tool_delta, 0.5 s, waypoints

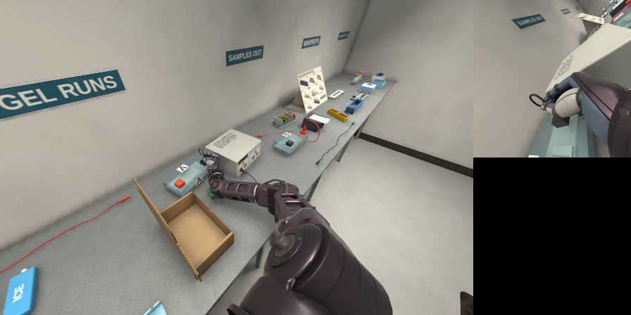R -151 507 607, -80 1 60, 60 -2 80, 2, tips 19 32 104, 21 45 106, 5 47 105, -9 36 47, -18 35 43. Base. Head -50 40. Camera 613, 0 65 76, 100 0 0

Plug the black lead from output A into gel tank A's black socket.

R489499502500498501498t500537477i494478488m498479487r500500500l500500500 B500500500
